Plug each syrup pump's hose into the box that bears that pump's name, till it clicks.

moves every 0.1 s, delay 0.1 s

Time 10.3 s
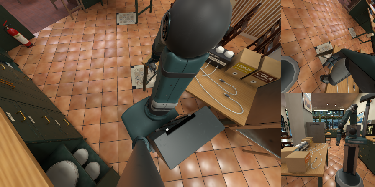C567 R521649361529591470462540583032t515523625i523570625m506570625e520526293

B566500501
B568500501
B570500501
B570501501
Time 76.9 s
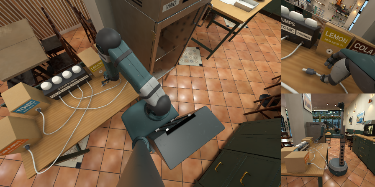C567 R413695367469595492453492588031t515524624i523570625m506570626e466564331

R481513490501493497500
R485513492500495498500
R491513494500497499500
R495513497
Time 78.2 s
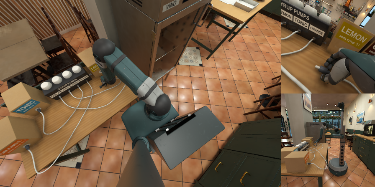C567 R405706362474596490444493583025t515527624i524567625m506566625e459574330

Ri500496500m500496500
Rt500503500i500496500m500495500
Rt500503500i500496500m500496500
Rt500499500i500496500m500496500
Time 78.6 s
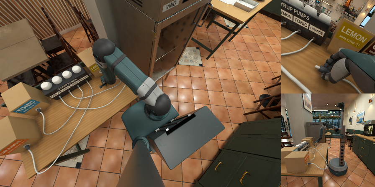C567 R405706362474596490444493583017t515530624i524563625m506561625e459574330

Rt501503499i500499499m500499499
Rt501511497i499497499m500497498
Rt502518495i499495498m500494497
Rt502518495i499493498m500493497
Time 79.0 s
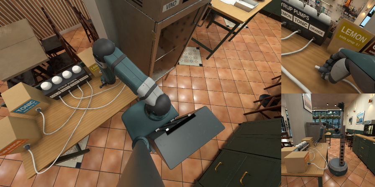C567 R405706362474596490444493583014t515531624i524561625m506559625e459574330

Ri499491497m499492497
hold
hold
R500490500
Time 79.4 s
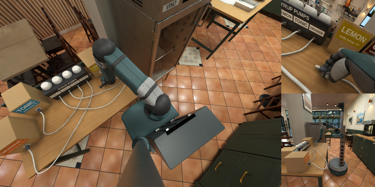C567 R405706362474596490444493583012t515533624i524561625m506559625e459574330

R500480500499501500500t502517494i498491497m500491496
R501476502496505501500
R503478504491509501500
R504486506487514501500
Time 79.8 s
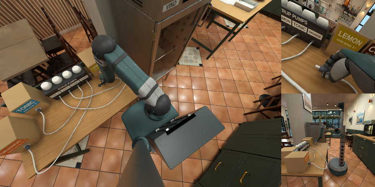C567 R405699363473595488447495584012t515533624i523561625m506559625e461568329

R505495507485517501500
R505500508484519501500
R506501508484520501500
R506500508485521501500
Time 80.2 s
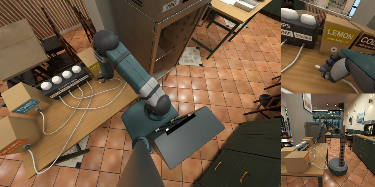C567 R406695364468592477465511593012t516533624i523561625m506559625e464565329

R506500508485521500500
R507501507486521500500
R507501507486521500500
R506501507486522499500
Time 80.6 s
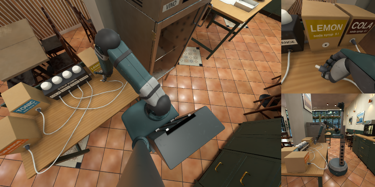C567 R409696367457584468499535594012t515533624i523561625m506559625e466564330

R506501507487522498500
R506501507488522498500
R506500506488522498500
R506500506489523497500
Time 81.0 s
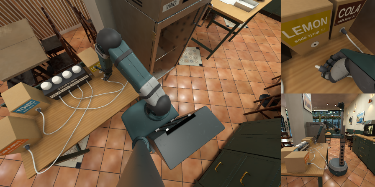C567 R411696370448579467529553580012t515533624i523561625m506559625e466565332

R506500506489523497500
R505500506490522496500
R504500505491520496500
R502500506493517496500
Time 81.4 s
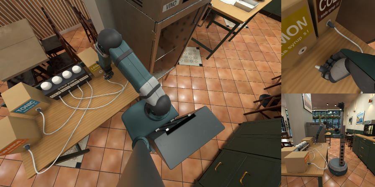C567 R413696373441577474555562556012t515533624i523561625m506559625e467566333

R499500507495513497500
R496500508497507498500
R494500508499503499500
R496499505
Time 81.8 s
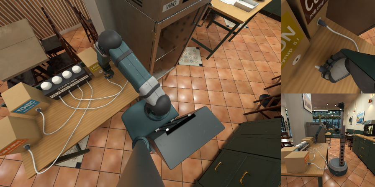C567 R412696376440577479568563539012t515533624i523561625m506559625e466569334

hold
R500500500
hold
hold
hold
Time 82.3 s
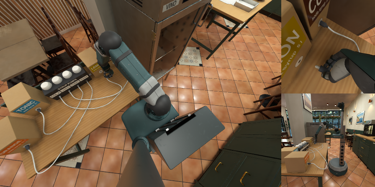C567 R411696377440577480568563538012t515533624i523561625m506559625e466569335

hold
hold
hold
R499500499
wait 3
R494500506501499501500
